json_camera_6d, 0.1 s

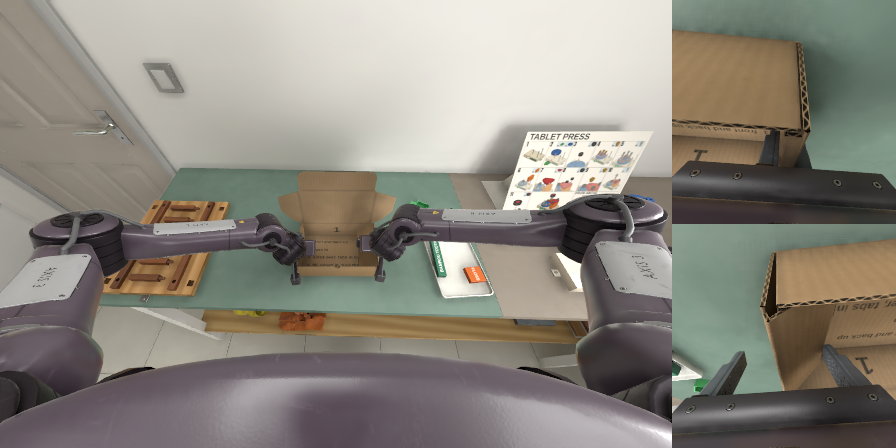R 126 64 742, 1 8 100, -100 0 1, 95. L -118 79 766, 0 8 100, -100 -1 0, 9. Base. Head 0 54. Camera 694, 0 -58 -81
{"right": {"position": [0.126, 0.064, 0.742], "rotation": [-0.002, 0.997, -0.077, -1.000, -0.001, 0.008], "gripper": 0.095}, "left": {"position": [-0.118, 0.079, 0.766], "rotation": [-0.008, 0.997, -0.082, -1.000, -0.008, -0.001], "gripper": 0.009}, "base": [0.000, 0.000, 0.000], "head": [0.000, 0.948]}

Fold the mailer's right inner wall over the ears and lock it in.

{"right": {"position": [0.133, 0.073, 0.757], "rotation": [-0.005, 0.997, -0.083, -0.999, -0.002, 0.041], "gripper": 0.094}, "left": {"position": [-0.117, 0.083, 0.772], "rotation": [-0.011, 0.997, -0.079, -1.000, -0.011, 0.004], "gripper": 0.000}, "base": [0.000, 0.000, 0.000], "head": [0.000, 0.948]}
